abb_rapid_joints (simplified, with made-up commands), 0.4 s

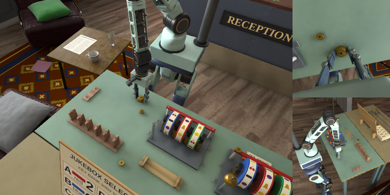R joints 33 35 25 143 -69 15 61, 307 -41 22, -1 1 -100, -8 -100 -1, 47. Torso joints 425. Base. Camera 941 279 855, -59 -27 -76, -46 88 5
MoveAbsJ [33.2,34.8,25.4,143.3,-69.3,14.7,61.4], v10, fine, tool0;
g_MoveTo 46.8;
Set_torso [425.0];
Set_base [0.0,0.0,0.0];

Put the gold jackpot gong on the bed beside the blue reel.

MoveAbsJ [44.3,29.7,39.4,143.1,-53.7,22.4,47.4], v150, fine, tool0;
g_MoveTo 37.5;
Set_base [0.1,0.1,0.0];
